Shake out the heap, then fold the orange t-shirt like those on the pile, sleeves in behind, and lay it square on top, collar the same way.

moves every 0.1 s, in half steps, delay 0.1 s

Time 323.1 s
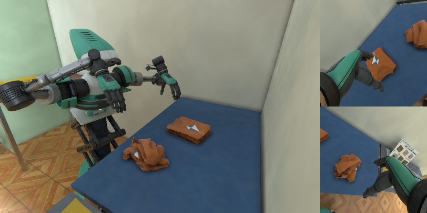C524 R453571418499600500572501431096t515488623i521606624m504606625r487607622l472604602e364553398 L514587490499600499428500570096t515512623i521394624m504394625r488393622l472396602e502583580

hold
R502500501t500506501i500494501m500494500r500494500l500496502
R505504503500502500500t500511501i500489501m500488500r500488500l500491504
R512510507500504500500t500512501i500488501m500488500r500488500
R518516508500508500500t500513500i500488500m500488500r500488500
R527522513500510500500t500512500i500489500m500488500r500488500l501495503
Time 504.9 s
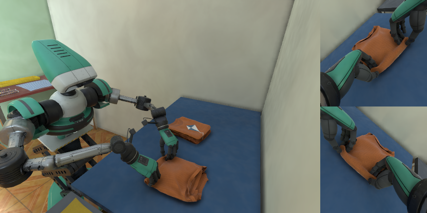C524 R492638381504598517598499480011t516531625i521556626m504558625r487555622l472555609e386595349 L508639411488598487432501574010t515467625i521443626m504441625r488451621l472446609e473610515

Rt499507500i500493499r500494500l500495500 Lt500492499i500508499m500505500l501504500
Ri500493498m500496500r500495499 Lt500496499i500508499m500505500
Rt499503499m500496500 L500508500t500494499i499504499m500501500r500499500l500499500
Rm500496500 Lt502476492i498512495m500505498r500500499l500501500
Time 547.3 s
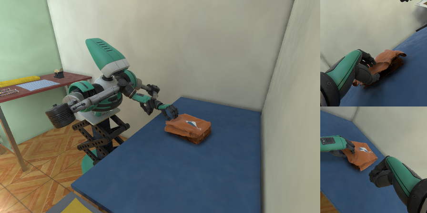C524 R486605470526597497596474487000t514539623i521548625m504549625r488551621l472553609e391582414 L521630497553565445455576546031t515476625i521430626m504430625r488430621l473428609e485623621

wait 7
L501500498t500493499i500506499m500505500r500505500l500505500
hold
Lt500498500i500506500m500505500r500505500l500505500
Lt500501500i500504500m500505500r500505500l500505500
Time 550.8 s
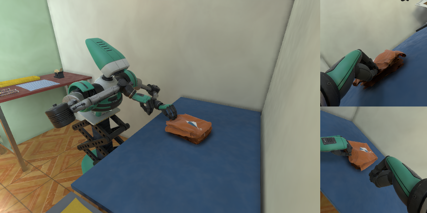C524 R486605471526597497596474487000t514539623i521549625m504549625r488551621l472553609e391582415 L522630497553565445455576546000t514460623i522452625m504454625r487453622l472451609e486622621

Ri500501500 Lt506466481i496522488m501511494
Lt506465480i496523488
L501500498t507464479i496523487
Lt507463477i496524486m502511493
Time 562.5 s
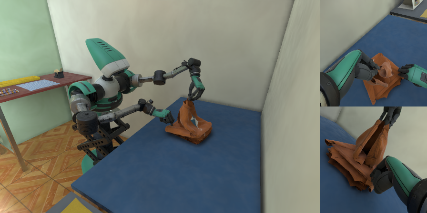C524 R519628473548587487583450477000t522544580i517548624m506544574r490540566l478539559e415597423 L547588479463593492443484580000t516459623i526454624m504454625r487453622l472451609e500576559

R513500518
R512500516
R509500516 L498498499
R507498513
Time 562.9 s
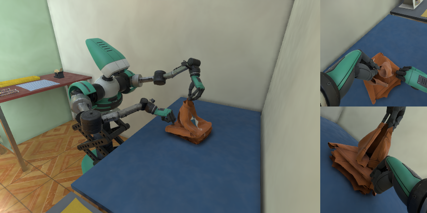C524 R522628477548587487583450476000t522544580i517548624m506544574r490540566l478539559e420597426 L547588479463593492442484580000t516459623i526454624m504454625r487453622l472451609e500576559

hold
R501498503
hold
hold
hold
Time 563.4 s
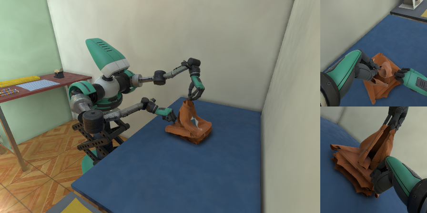C524 R523628478548587487583450476000t522544580i517548624m506544574r490540566l478539559e421597427 L546588479463593492442484580000t516459623i526454624m504454625r487453622l472451609e500576559

R498494499
R497488496
R496480495
R491476491
R487476486
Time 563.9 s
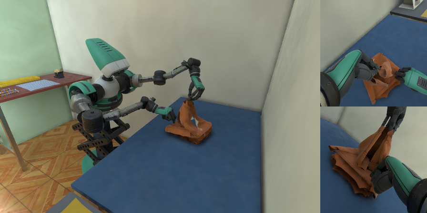C524 R522625477548587487583450476000t522544580i517548624m506544574r490540566l478539559e420596426 L546588479463593492442484580000t516459623i526454624m504454625r487453622l472451609e500576559

R485482482
R483490477
R482494474
R485504473
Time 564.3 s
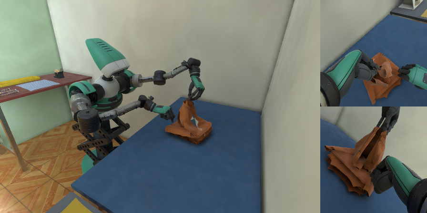C524 R519623474548587487583450476000t522544580i517548624m506544574r490540566l478539559e417594424 L546588479463593492442484580000t516459623i526454624m504454625r487453622l472451609e500576559

R488516480
R494528490
R500530500 L500500500
R508526511
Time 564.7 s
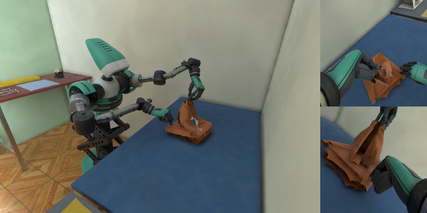C524 R517627470548587487583450476000t522544580i517548624m506544574r490540566l478539559e413596422 L546588479463593492442484580000t516459623i526454624m504454625r487453622l472451609e500576559

R511518517
R515508522
R516502525
R513498518
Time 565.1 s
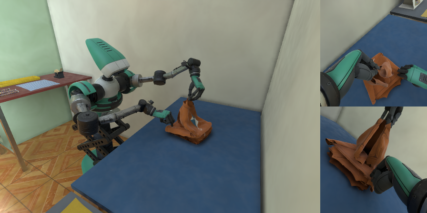C524 R520630474548587487583450476000t522544580i517548624m506544574r490540566l478539559e417598424 L546588479463593492442484580000t516459623i526454624m504454625r487453622l472451609e500576559

R508498514
hold
hold
hold
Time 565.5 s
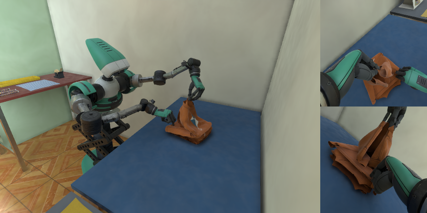C524 R522630476548587487583450476000t522544580i517548624m506544574r490540566l478539559e419598426 L546588479463593492442484580000t516459623i526454624m504454625r487453622l472451609e500576559

R500496500
R500490500
R500482500
R497476501
R496474498
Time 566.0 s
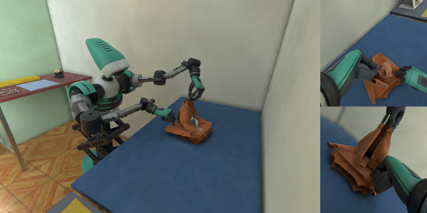C524 R522627476548587487583450476000t522544580i517548624m506544574r490540566l478539559e419597425 L547588479463593492442484580000t516459623i526454624m504454625r487453622l472451609e500576559

R494476494
R490478485
R484484480
R483496477
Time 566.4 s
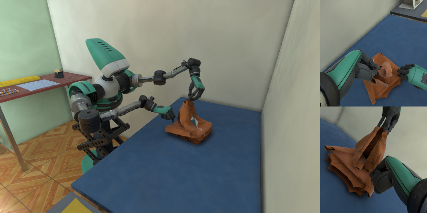C524 R520623474548587487583450476000t522544580i517548624m506544574r490540566l478539559e417595424 L547588479463593492442484580000t516459623i526454624m504454625r487453622l472451609e500576559

R484508480
R491522488
R497528496
R502528501
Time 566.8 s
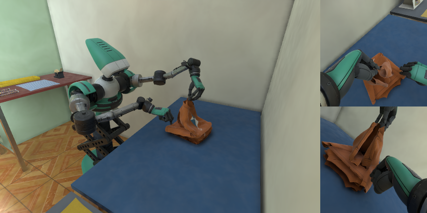C524 R518625471548587487583450477000t522544580i517548624m506544574r490540566l478539559e413595422 L546588479463593492442484580000t516459623i526454624m504454625r487453622l472451609e500576559

R503524504
R502518505
R501512503
hold
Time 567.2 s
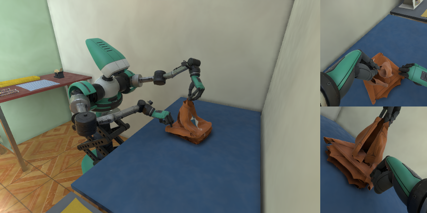C524 R518630471548587487583450476000t522544580i517548624m506544574r490540566l478539559e414598422 L546588479463593492442484580000t516459623i526454624m504454625r487453622l472451609e500576559

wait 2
R499502502i500499500
R501504503
R502504505i500498499e507494504
R505506507i500499500
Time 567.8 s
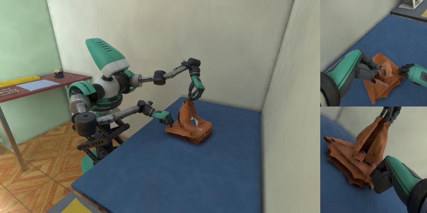C524 R518630472548586487583450476000t522544580i517547624m506544574r490540566l478539559e414598423 L546588479463593492442484580000t516459623i526454624m504454625r487453622l472451609e500576559

R506504510
R508504511
R509504509
R507504508
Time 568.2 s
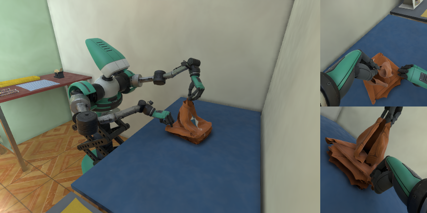C524 R519630473548586487583450476000t522544580i517547624m506544574r490540566l478539559e416597424 L546588479463593492442484580000t516459623i526454624m504454625r487453622l472451609e500576559

R506504510
R506504510
R506504510i500500499
R505504507
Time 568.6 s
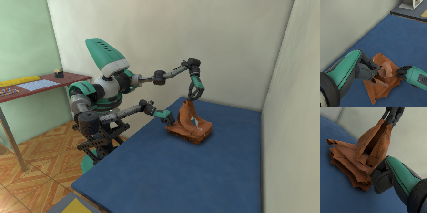C524 R520630475548586487583450477000t522544580i517547624m506544574r490540566l478539559e417598425 L546588479463593492442484580000t516459623i526454624m504454625r487453622l472451609e500576559

hold
Ri500496499
hold
Ri501494498
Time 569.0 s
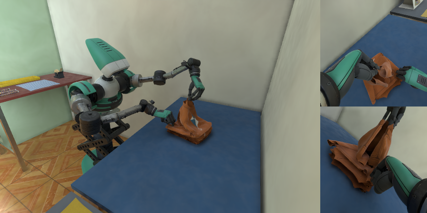C524 R521630475548586487583450476000t522544580i517548624m506544574r490540566l478539559e418598425 L546588479463593492442484580000t516459623i526454624m504454625r487453622l472451609e500576559

Ri501493497
R501504503
R502504505i501493497
R504504509i501492497
R507504513
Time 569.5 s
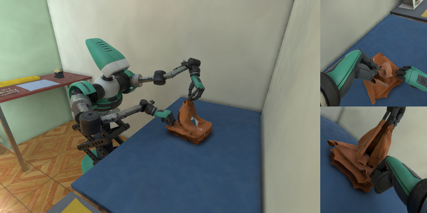C524 R521630475549586487583450476000t522544580i518544623m506544574r490540566l478539559e418598425 L546588479463593492442484580000t516459623i526454624m504454625r487453622l472451609e500576559

R508504514i501495498
R509504512i501495497
R509504512
R508504514i500499499
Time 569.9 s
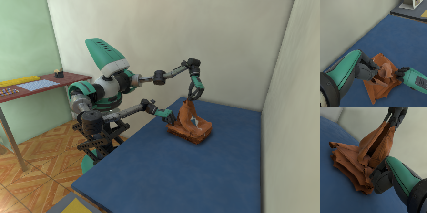C524 R523630477548586487583450476000t521544580i519541622m506544574r490540566l478539559e421598427 L546588479463593492442484580000t516459623i526454624m504454625r487453622l472451609e500576559

R507504513i500501500
R508504511
hold
R504504505
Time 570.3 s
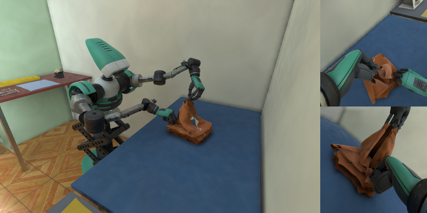C524 R524630479548587487583450476000t521544580i519541621m506544574r490540566l478539559e422598428 L546588479463593492442484580000t516459623i526454624m504454625r487453622l472451609e500576559

Ri500499500
hold
hold
Ri500499499
R500502500
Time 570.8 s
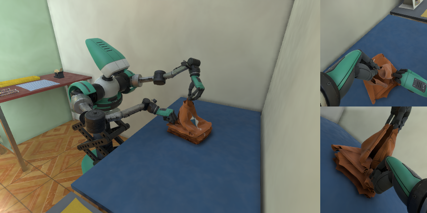C524 R525630480548586487583450476000t521544580i519540621m506544574r490540566l478539559e423598428 L546588479463593492442484580000t516459623i526454624m504454625r487453622l472451609e500576559

R500500500
R497494501
R497486501i500498500
R497476501i500498499
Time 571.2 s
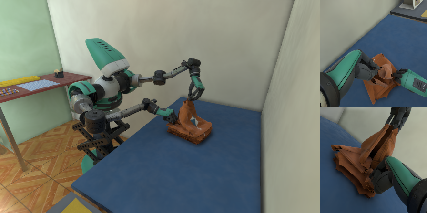C524 R524629480548587487583450477000t521544580i519540621m506544574r490540566l478539559e423597428 L547588479463593492442484580000t516459623i526454624m504454625r487453622l472451609e500576559

R495470502i499502502
R491470509i499507503
R486472517i498508504
R481476531i499504502
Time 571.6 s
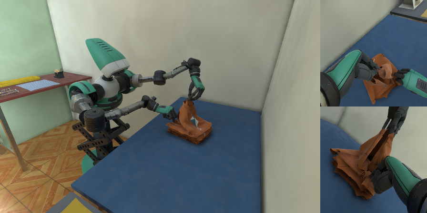C524 R524625480548587487583450476000t521544580i518543622m506544574r490540566l478539559e423595428 L546588479463593492442484580000t516459623i526454624m504454625r487453622l472451609e500576559

R475478541i500502501
R476482548500502500500i500501500
R483488548500504500500
R496494545500508500500
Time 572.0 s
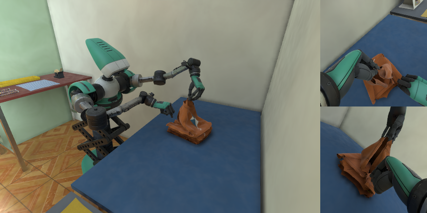C524 R519620489548587486583450476000t521544580i518546624m506544574r490540566l478539559e427593431 L546588479463593492442484580000t516459623i526454624m504454625r487453622l472451609e500576559

R508498548499514502500i500502501e547478547
R518502551499518502500i500502501e556464560
R525502555500518500500e555458569
R528504552500518500500e552464572
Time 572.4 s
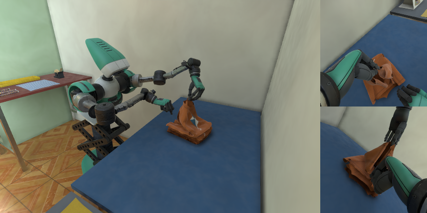C524 R521620498546587482581450468000t521544580i518547624m506544574r490540566l478539559e437588442 L546588479463593492443484580000t516459623i526454624m504454625r487453622l472451609e500576559

R530502549500518500500e546472573
R536502543500518500500
R542500539500516500500
R546502532500514500500
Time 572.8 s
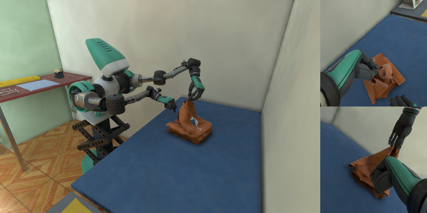C524 R528621507544587476576450458000t521544580i518548625m506544574r490540566l478539559e446585457 L547588479463593492442484580000t516459623i526454624m504454625r487453622l472451609e500576559

R551504523500514500500
R552504513499514497500
R549506502499512497500
R542510489501508498500
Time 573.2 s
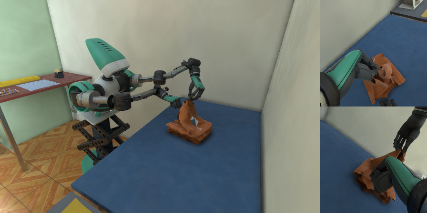C524 R537621511541587472572450452000t521544580i518548625m506544574r490540566l478539559e449586466 L546588479463593492442484580000t516459623i526454624m504454625r487453622l472451609e500576559

R538518480500504500500
R529522480
R517526486
R505524491
